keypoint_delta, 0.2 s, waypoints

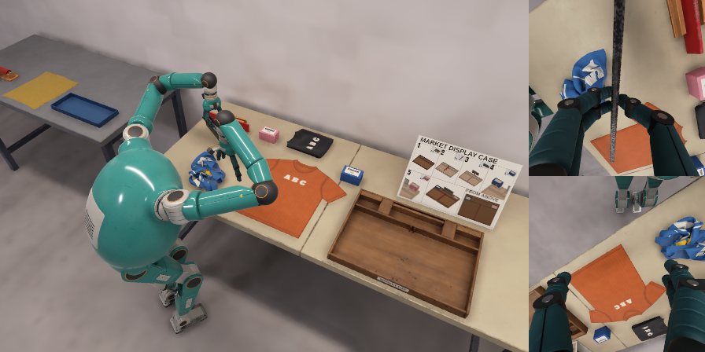R -151 1081 1132, 0 100 0, -54 0 84, 126, tips 0 -75 146, 12 74 147, -12 74 147. L -256 1157 1523, 0 100 0, 85 0 53, 2, tips 0 8 145, 12 -11 146, -12 -11 146. Base. Camera 2176, -1 71 71, 100 1 0

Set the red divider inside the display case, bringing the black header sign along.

R499500500502499499502500499 L500500500496500497503500502t500478488i500521489m500521489 B496505522
